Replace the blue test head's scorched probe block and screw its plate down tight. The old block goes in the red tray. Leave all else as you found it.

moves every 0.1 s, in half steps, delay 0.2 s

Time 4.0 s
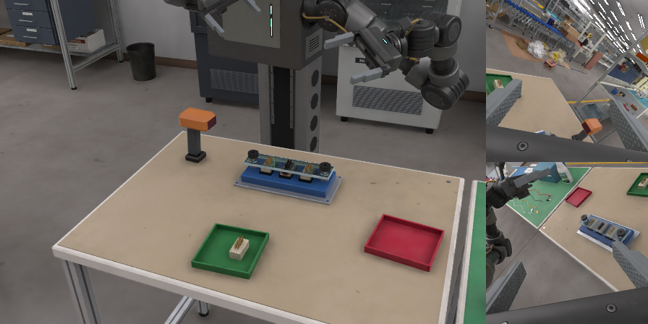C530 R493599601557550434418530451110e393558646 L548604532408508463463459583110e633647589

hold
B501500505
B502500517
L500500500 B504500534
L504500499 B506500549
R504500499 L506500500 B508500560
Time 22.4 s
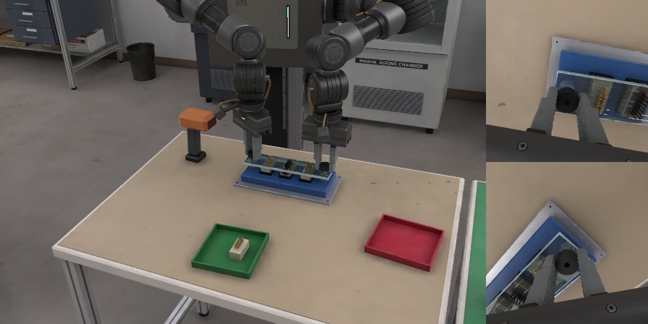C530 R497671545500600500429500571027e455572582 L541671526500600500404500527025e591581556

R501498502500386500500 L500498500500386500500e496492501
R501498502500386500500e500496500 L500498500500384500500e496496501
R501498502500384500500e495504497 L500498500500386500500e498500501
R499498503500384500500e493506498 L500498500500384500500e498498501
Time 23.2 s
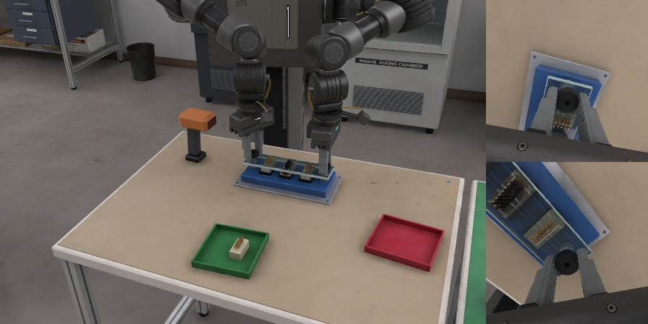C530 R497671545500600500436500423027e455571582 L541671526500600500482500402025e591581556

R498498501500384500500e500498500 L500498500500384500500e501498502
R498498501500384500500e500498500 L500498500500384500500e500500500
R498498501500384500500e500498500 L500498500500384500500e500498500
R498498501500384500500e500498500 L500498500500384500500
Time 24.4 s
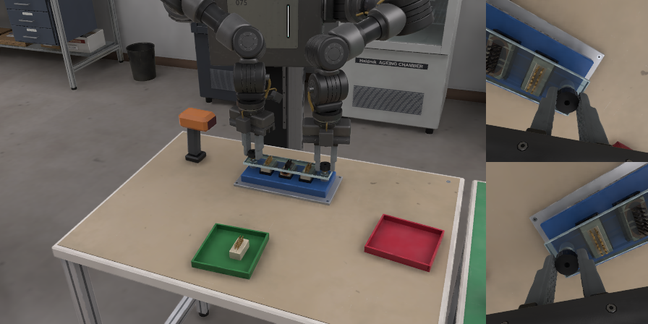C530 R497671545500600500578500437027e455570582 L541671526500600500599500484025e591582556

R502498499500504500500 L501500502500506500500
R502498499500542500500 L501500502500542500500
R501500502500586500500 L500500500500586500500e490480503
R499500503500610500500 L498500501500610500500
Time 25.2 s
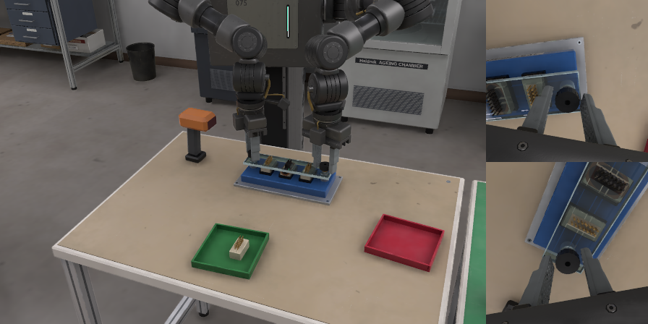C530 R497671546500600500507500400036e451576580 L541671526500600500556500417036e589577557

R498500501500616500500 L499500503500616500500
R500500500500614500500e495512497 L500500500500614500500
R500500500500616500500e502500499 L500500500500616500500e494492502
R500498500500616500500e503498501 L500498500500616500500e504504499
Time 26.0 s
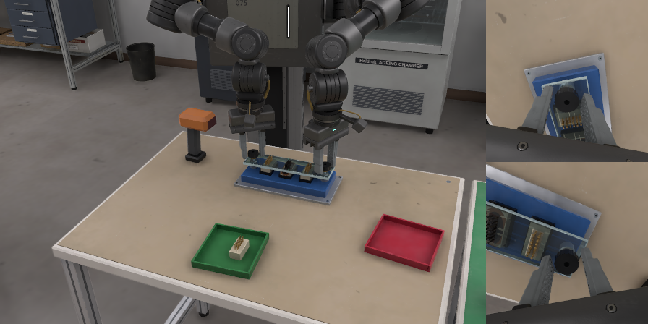C530 R497671545500600500400500502036e450581579 L541671526500600500412500452036e587573558

R501500502500616500500e500500500 L500500500500616500500
R501500502500616500500e500498500 L500500500501616502500e502504499
R500500500500616500500e500502500 L501500502500616500500
R500498500500616500500e502500499 L501500502500616500500e502504499
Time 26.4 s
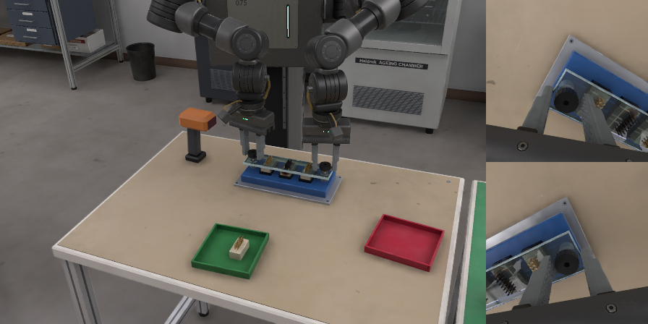C530 R497671546500600500434500575036e450581579 L541671526500600500405500533036e587573558

R500500500500616500500e500500500 L500498500500616500500
R498500501502616499500e500500500 L500498500501616502500e506506498
R500500500502616499500e498500501 L500500500501616502500
R500500500500616500500e500502500 L500500500500616500500e504506499
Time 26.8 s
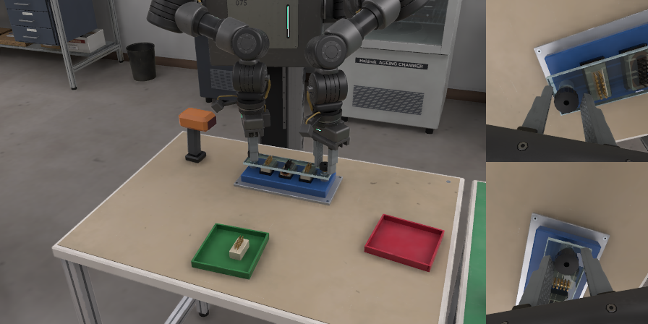C530 R497671545500600500511500599036e450581579 L541671526500600500460500592036e587573558

R500500500500616500500e500500500 L500500500500616500500
R501500502500616500500 L500500500500614500500e500500500
R500498500500610500500e496504499 L500500500500610500500
R498500501500572500500 L498500501500574500500
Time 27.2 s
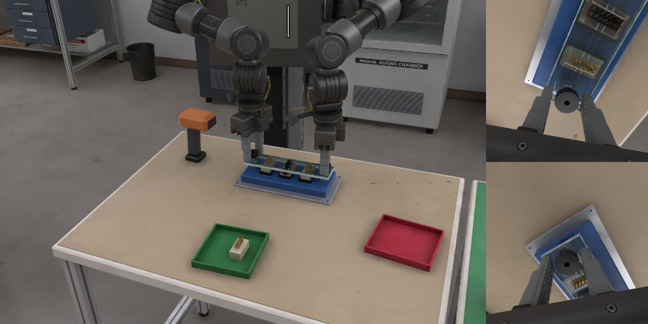C530 R497671545500600500582500558036e449582579 L541671526500600500542500591036e587573558

R498500501500530500500e501492502 L498498501500532500500
hold
R500498500500500500464 L500498500500500500464
hold
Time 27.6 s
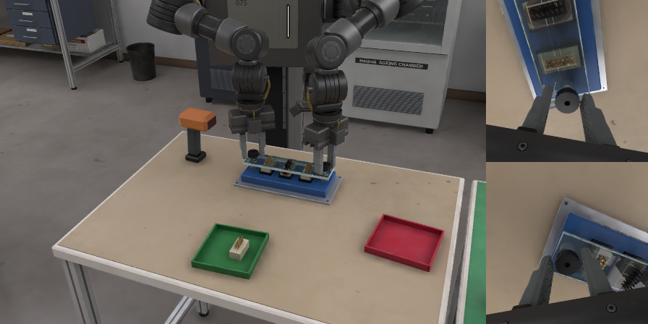C530 R497671546500600500598500518036e449581579 L541671526500600500576500565036e586572558

L500500500
hold
hold
hold
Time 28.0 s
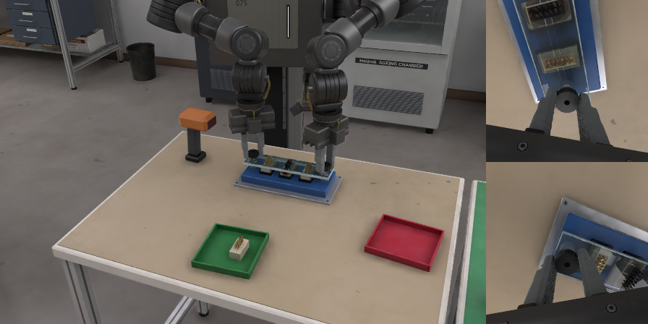C530 R497671546500600500598500518027e449581579 L541670526500600500576500565026e586572558

R500500500500494500500 L500500500500494500500
R500500500500458500500 L500500500500458500500
R500500500500416500500 L500500500500414500500
R500500500500392500500 L500500500500390500500
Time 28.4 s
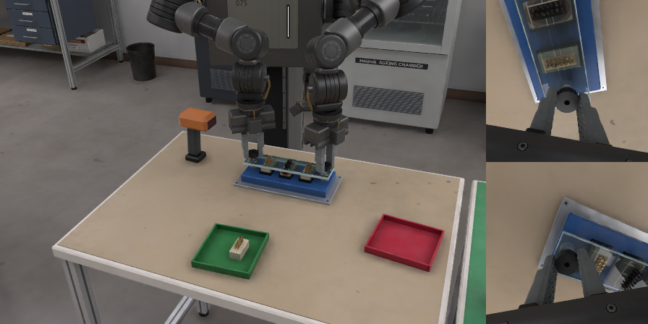C530 R497671546500600500596500530027e450581579 L541670526500600500568500573026e587573558

R500500500500386500500e513468508 L500500500500386500500
R500500500500382500500 L500500500500384500500
R500500500500384500500 L500500500500384500500
R500500500500384500500 L500500500500384500500
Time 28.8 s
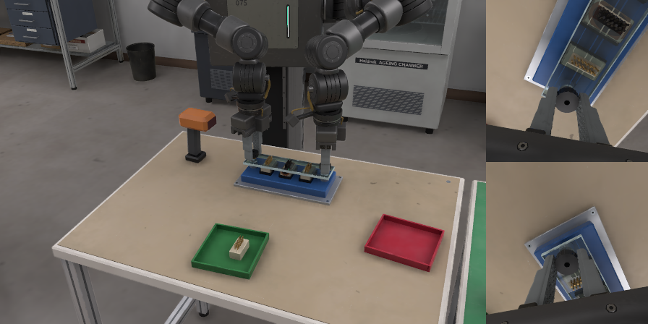C530 R497671545500600500545500589027e452575580 L541670526500600500495500600026e589578557

R500500500500384500500 L500500500500384500500e504508499
R501500502500386500500e504488505 L500500500499384498500
R501500502500384500500e500498500 L500500500499384498500e498500501
R501500502500384500500e497502499 L500500500500386500500e498496501
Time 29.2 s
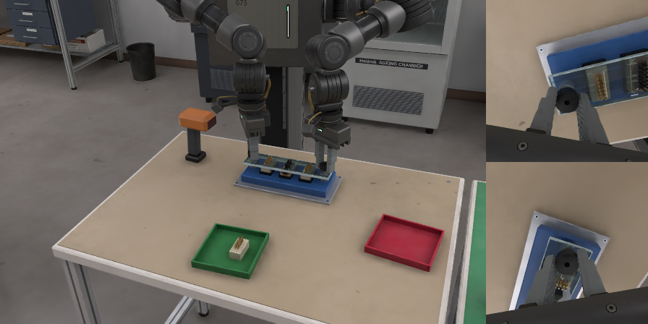C530 R497671545500600500464500593027e455571582 L541670526500600500422500563026e590581556

R501500502500386500500e498500501 L500500500500386500500
R501500502500386500500e498500501 L500500500500384500500e498500501
R501500502500384500500e496500499 L500500500500384500500e498498501
R501500502500384500500e495502497 L500500500500384500500e497494503
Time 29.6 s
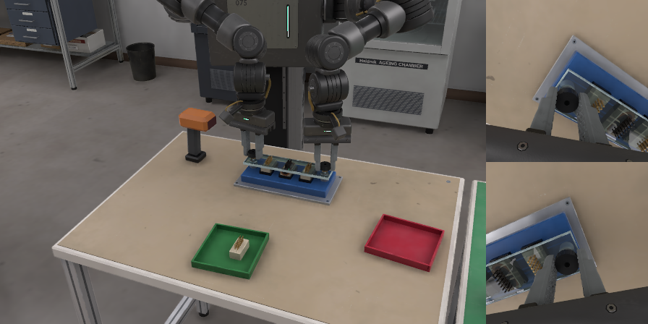C530 R497670545500600500404500527027e455571582 L541670526500600500403500475025e591581556

R501500502500384500500 L500500500500384500500
R501500502500384500500e498498501 L500500500502384499500e496498499
R501500502500384500500e493504498 L500500500502384499500
R499500503500384500500e493504498 L500500500501384497500e496498499
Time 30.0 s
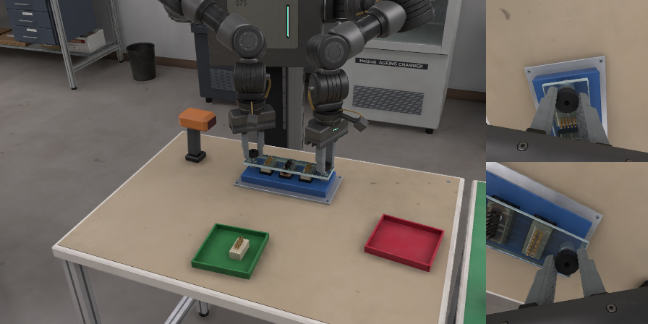C530 R497670545499600500410499456027e455571582 L541670526499600500444500417025e591580556

R499500503500384500500e498498501 L500500500500384500500e498498501
R499500503500384500500e498498501 L500500500500382500500
R499500503500384500500e498500501 L500500500500384500500e498500501
R498500501500384500500e498500501 L500500500500384500500
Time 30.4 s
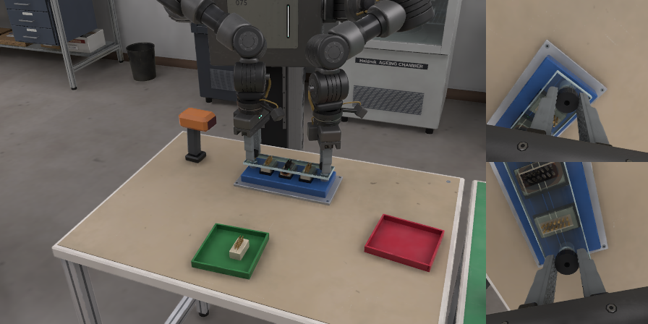C530 R497670545500600500472500404027e455571582 L541670526500600500524500403025e591581556

R498500501500384500500e497502499 L500500500500384500500e498496501
R498500501500384500500 L500500500500384500500
R498500501500390500500 L500500500500390500500e499506498
R498500501500426500500 L500500500500426500500
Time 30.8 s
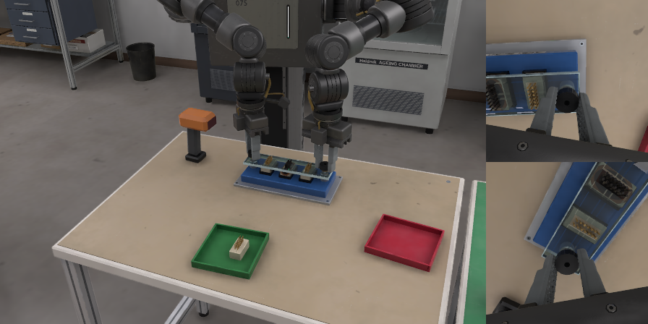C530 R497670545500600500552500415027e455570582 L541670526500600500588500452025e590581556

R498500501500470500500 L500500500500470500500
hold
hold
R498500501500500500510 L500500500500500500511
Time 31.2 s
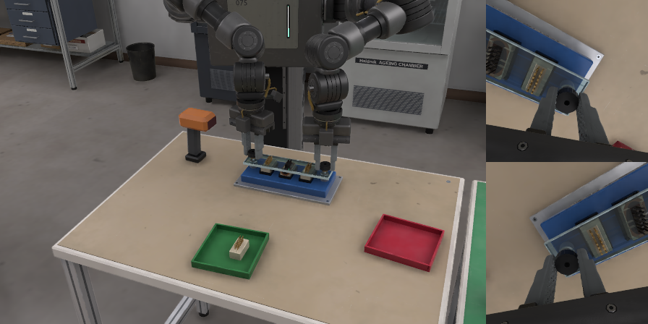C530 R497670545500600500578500437027e456568583 L541670526500600500599500483025e591582556

R498500501500500500509
hold
hold
hold
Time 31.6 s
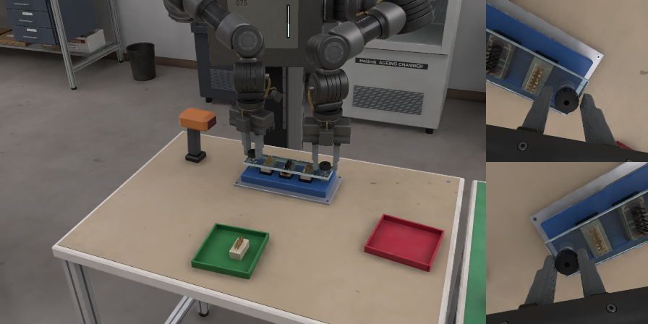C530 R497670545500600500578500437027e456568583 L541670526500600500599500484036e591582556

hold
hold
hold
R503500501500506500500 L500500500500504500500
R503500501500542500500 L500500500500542500500
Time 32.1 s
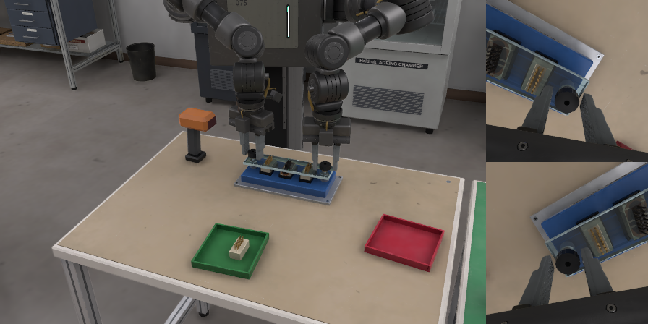C530 R497670546500600500578500437036e456568583 L541670526500600500599500483036e591582556

R500500500500586500500 L500500500500586500500
R497500499500610500500 L498500501500610500500e493478504
R499500498500614500500 L498500501500614500500
R500500500500614500500 L500498500500614500500
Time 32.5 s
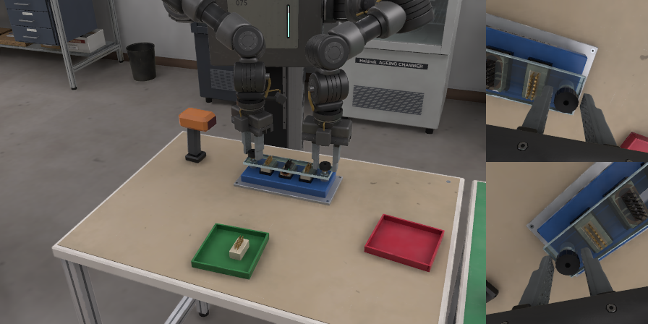C530 R497670546500600500546500411036e454572581 L541670526500600500584500446036e590579556

R501500502500616500500 L500498500500616500500e491476505
R500500500500616500500 L500498500500616500500
R498500501500616500500 L500500500500614500500
R500500500500614500500 L498500501500614500500e494492502
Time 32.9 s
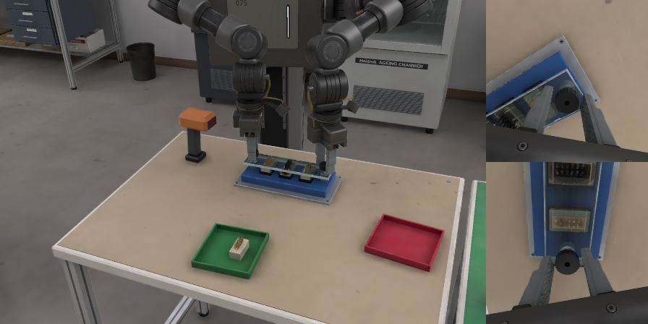C530 R497670546500600500466500406036e451578580 L541670526500600500517500401036e588575557

R500500500500614500500e499508498 L500500500500616500500
R500500500500616500500e502500499 L501500502500616500500e502502499
R501498502500616500500e502500499 L501498502500616500500
R501500502500616500500e502500499 L500500500501616502500e504506499
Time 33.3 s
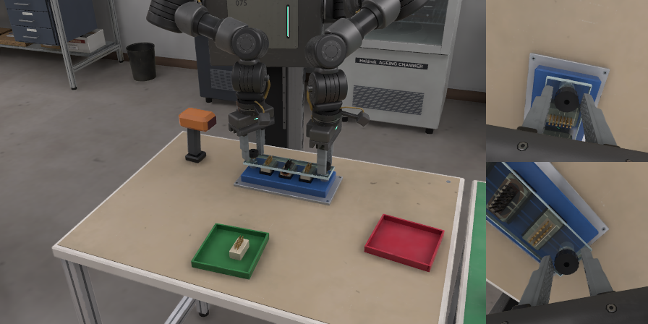C530 R497671545500600500408500462036e450580579 L541670526500600500439500421036e587573558

R500500500500614500500e502502499 L499500498500616500500
R500500500500614500500e502500499 L500500500500614500500e504504501
R500500500500616500500e500502500 L501500502500614500500
R500498500500616500500e500500500 L500500500501614502500e504506499
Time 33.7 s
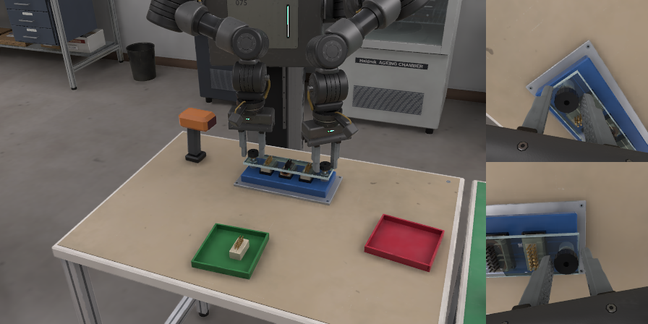C530 R497670546500600500410500543036e450581579 L541670526500600500400500492036e587573558

R500498500500616500500e498498501 L500498500500616500500
R500500500500614500500e500500500 L500500500500616500500e504504499
R501500502500614500500e498500501 L500500500500616500500
R501500502500616500500e500498500 L500500500501616502500e504504501
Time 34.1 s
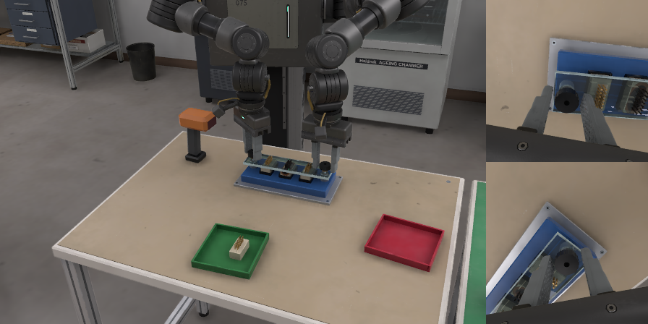C530 R497670545500600500471500596036e450581579 L541670526500600500427500568036e587573558

R500500500500616500500e500500500 L500500500500616500500
R500500500500614500500e500498500 L500500500500614500500e502504499
R500500500500616500500e498500501 L498498501500614500500
R500500500500616500500e498500501 L500500500501616502500e506506500
